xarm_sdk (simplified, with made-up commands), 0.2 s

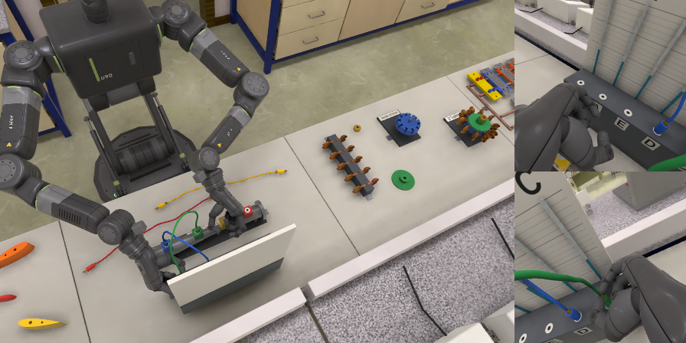R 760 -82 123, 39 77 -51, 85 -51 -11, 0, tips 18 36 105, 19 54 106, 7 44 66, -10 42 58, -22 41 53. L 701 59 108, 55 -53 -64, -69 -72 0, 13, tips 17 -28 106, 17 -67 108, 6 -43 74, -10 -40 66, -21 -39 59. Base. Camera 1047 -113 1120, -41 31 -86, 50 86 7
right.set_servo_cartesian([760.4, -81.8, 122.6, -167.4, -58.3, 48.4])
right.set_gripper_position(0)
right.move_thumb(18.4, 36.1, 105.4)
right.move_index(19.5, 54.3, 106.0)
right.move_middle(6.7, 44.1, 65.8)
right.move_ring(-9.7, 42.2, 58.4)
right.move_little(-21.8, 41.0, 53.3)
left.set_servo_cartesian([701.0, 58.7, 107.7, 179.6, -49.9, -43.5])
left.set_gripper_position(111)
left.move_thumb(17.5, -27.5, 105.9)
left.move_index(17.2, -67.0, 107.7)
left.move_middle(6.3, -43.2, 74.2)
left.move_ring(-9.6, -40.3, 65.8)
left.move_little(-21.0, -39.2, 59.2)
base.move(0.0, 0.0, 0.0)

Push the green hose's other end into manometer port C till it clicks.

right.set_servo_cartesian([759.4, -81.9, 119.7, -166.8, -58.0, 47.9])
right.move_thumb(18.4, 39.3, 104.9)
right.move_index(19.3, 53.1, 106.6)
right.move_middle(6.7, 44.3, 65.2)
right.move_ring(-9.7, 42.2, 58.2)
right.move_little(-21.6, 41.1, 53.2)
left.set_servo_cartesian([701.3, 58.8, 108.6, 179.7, -50.0, -43.5])
left.set_gripper_position(115)
left.move_thumb(17.4, -27.5, 106.0)
left.move_middle(6.3, -43.4, 73.7)
left.move_little(-20.7, -39.2, 59.3)
